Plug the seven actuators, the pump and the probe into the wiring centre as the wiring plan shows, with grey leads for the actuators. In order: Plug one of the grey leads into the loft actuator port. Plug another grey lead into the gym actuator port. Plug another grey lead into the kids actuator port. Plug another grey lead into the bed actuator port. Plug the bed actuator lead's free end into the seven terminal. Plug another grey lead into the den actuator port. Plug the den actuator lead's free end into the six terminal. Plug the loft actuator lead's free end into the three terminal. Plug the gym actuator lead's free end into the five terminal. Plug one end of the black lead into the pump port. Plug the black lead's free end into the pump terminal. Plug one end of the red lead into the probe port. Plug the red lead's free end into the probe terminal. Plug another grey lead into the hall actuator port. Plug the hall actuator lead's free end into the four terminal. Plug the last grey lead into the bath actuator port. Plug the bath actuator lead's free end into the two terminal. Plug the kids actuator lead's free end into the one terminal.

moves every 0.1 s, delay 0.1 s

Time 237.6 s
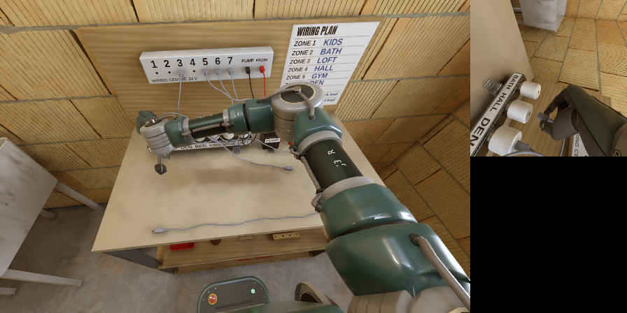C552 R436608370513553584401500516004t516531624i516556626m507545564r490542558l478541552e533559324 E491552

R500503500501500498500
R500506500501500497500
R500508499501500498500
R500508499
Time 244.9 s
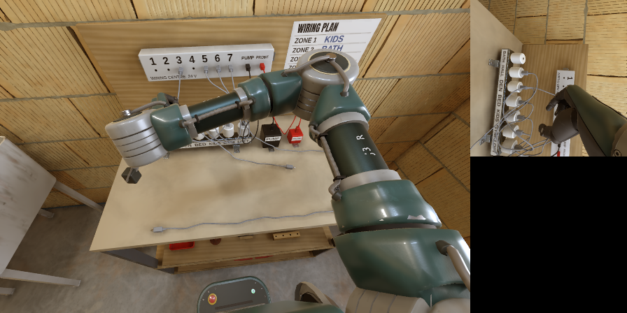C552 R472584344549564559431488571018t515524625i515569626m506544574r490540566l479539560e544546324 E491552

R550520490498516504500e526481496
R550521491498517504500e526477495
R550521492498517504500e523477493
R550522494497517504500e525480492
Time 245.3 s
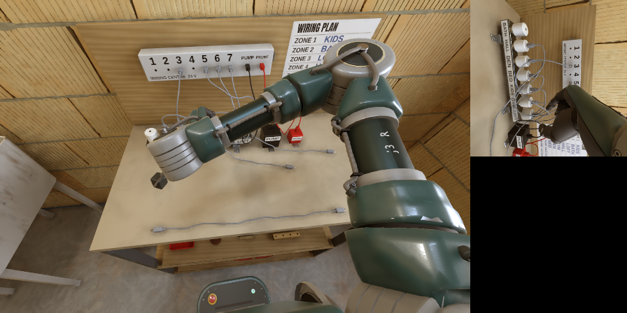C552 R493593340557569545450486586018t515524625i515569626m506544574r490540566l479539560e554537322 E491552

R550522496497516505500e531493492
R550522498498516505500e537508493
R550523500498516505500e539516491
R549524504498517504500e540517489
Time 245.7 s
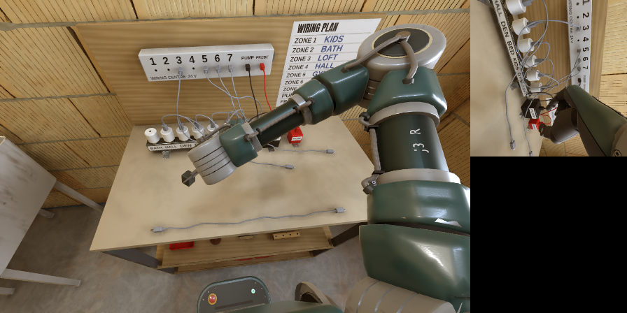C552 R517604339560576526475486596018t515524625i515569626m506544574r490540566l479539560e568538319 E491552

R548524507498516504500e540516486
R547525510498516504500e540516484
R546526513498516505500e538515482
R545527514498515504500e533515482
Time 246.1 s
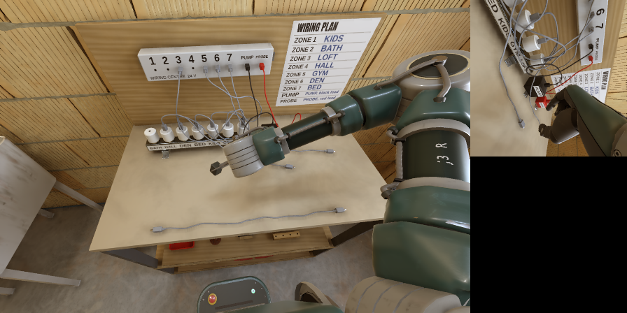C552 R535613342560580512497488599018t515524625i515569626m506544574r490540566l479539560e584544312 E491552

R541528514499513504500e526513484
R531532511499510503500
R519536508500507502500
R508534505
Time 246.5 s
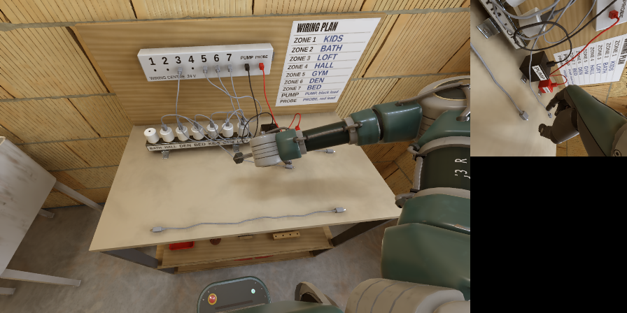C552 R550626347556583499514491599018t515524625i515569626m506544574r490540566l479539560e591551308 E491552

R502529503
R499517500500500500500
R499505499
R499499499
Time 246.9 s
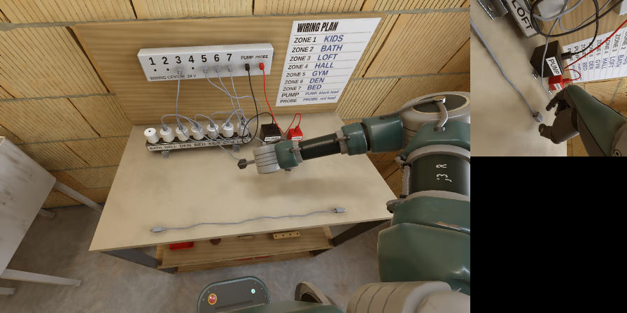C552 R552637348556583498516491598018t515524625i515569626m506544574r490540566l479539560e590556309 E491552

hold
R499500499t500504500i500497500
R499505500496499502500t500506500i500495500e501499499
R500511501492498503500t500506500i500495500e501498499
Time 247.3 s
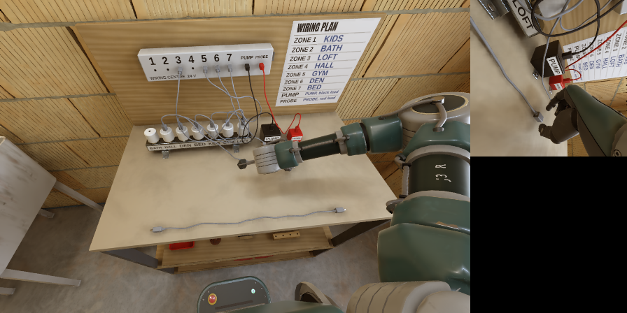C552 R552638348555583497516493599014t515527625i515567626m506544574r490540566l479539560e590556309 E491552

R500511501493498503500t500505500i500494500
R500509500t500505500i500494500
R499504499499500500500t500505500i500494500
Rt500505500i501494500
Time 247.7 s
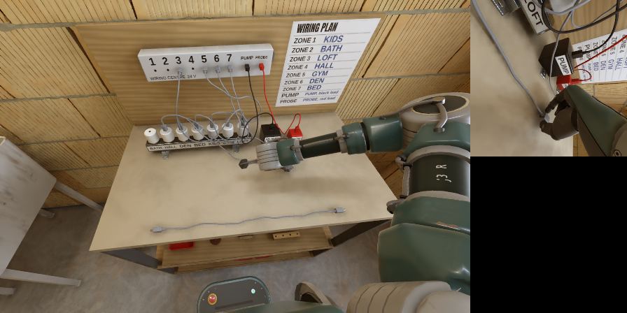C552 R552642349553585493514500599006t515532625i515561626m506544574r490540566l479539560e590556309 E491552

Rt500505500i501493500
Rt500503499i501494498
Rt501510497i502488496m500500498r500501498l500500498
Rt502516494i503483493m500500497r500500497l501500497
